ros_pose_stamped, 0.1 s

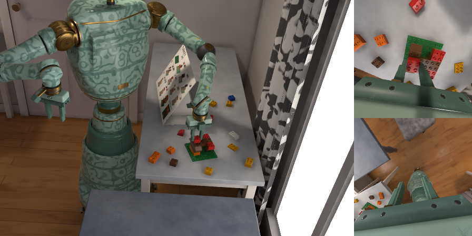R 303 -399 310, 0 0 -100, -81 -59 0, 45. L 516 178 93, -2 0 -100, 35 94 0, 30. Base. Camera 1537 -829 1265, -61 52 -60, 61 79 7
right_pose: {position: {x: 0.3027, y: -0.3995, z: 0.3103}, orientation: {x: 0.892, y: -0.452, z: -0.001, w: 0.000}}
right_gripper: {position: 0.0455}
left_pose: {position: {x: 0.5161, y: 0.1777, z: 0.0934}, orientation: {x: -0.176, y: -0.984, z: 0.000, w: 0.009}}
left_gripper: {position: 0.0305}
base: {forward: 0.0000, left: 0.0000, turn_left: 0.000}

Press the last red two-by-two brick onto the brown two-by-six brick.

right_pose: {position: {x: 0.3028, y: -0.3992, z: 0.3101}, orientation: {x: 0.892, y: -0.453, z: -0.001, w: 0.000}}
left_pose: {position: {x: 0.5163, y: 0.1769, z: 0.0912}, orientation: {x: -0.176, y: -0.984, z: 0.003, w: 0.011}}
left_gripper: {position: 0.0205}
base: {forward: -0.0001, left: 0.0001, turn_left: 0.000}
